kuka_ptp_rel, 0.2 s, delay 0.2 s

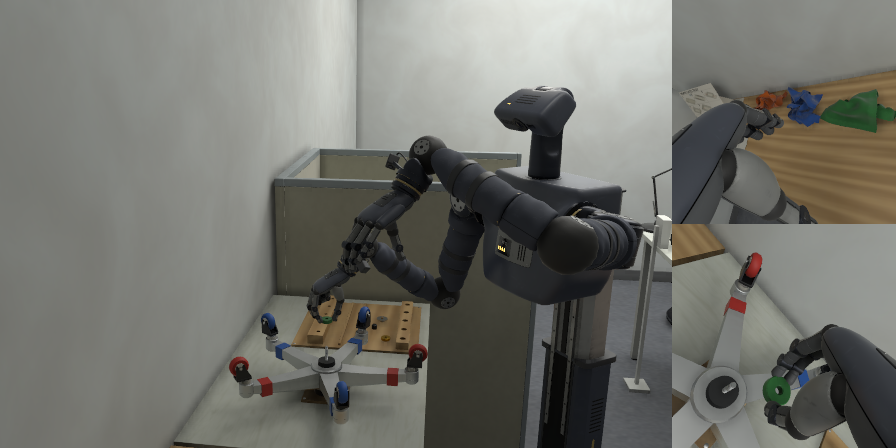R joints -4 20 17 128 15 -92 14, 431 -372 961, 0 0 -100, 95 -31 0, 24, tips 15 26 124, 24 65 125, 7 65 125, -10 42 56, -22 42 51. L joints 103 32 -73 103 71 -98 66, 546 95 1280, 0 0 -100, -100 0 0, 96, tips 15 12 123, 21 -106 124, 4 -106 125, -13 -107 122, -28 -104 102. Torso joints 791. Base. Camera 1134 1150 1672, -42 -87 -26, -90 43 0

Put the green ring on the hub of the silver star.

R: PTP_REL {A1 -1.00, A2 -0.87, A3 -1.03, A4 -1.41, A5 -1.33, A6 2.59, A7 0.29}
R: GRIP(8.9)
L: PTP_REL {A1 -0.03, A2 0.07, A3 0.01, A4 0.01, A5 0.00, A6 0.04, A7 -0.05}
